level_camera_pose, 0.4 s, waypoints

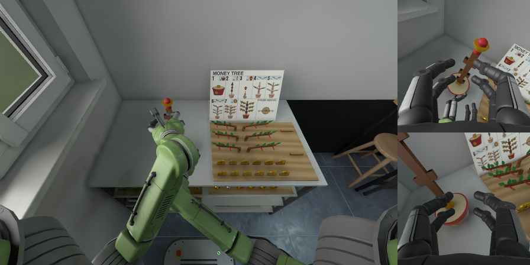R -54 627 389, 8 38 92, 93 30 -20, 38, tips 18 -27 146, 18 27 147, -18 27 146, -18 -26 146. L -120 442 390, -29 48 83, 86 -24 44, 32, tips 18 24 146, 18 -24 147, -18 -24 147, -18 24 146. Base. Head 0 52. Camera 789, 0 79 61, 100 0 0
R487657347508538592593530480038t500500500i500500500m500500500r500500500 L470611347471548583586476544032t500500500i500500500m500500500r500500500 B500500500 E500500

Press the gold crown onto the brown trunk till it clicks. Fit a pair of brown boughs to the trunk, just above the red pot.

R486657347508538592594529480038t500501500i500501500 L469610347471548583586476544032 B506481500
